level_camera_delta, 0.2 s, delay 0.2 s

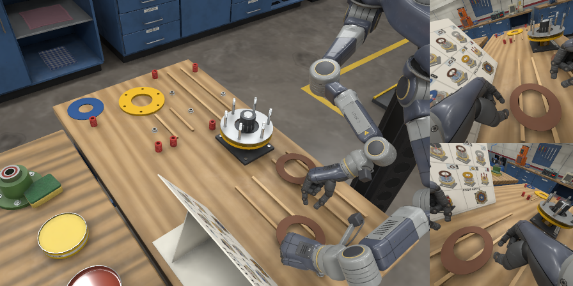R 313 830 617, -18 93 -33, -92 -4 40, 6, tips 15 32 125, 15 62 125, 6 44 74, -10 40 66, -20 34 61. L 242 828 463, 14 93 35, 89 4 -46, 5, tips 15 -32 124, 16 -62 125, 6 -44 74, -10 -40 66, -19 -34 60. Base. Camera 896, 3 70 72, 100 -4 0

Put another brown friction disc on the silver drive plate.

R501527498500500500501t500500499i500500500r500500499l500500500 L501529500500500500501t501500501i500500500m500500500r500499500l501500500 B500500500
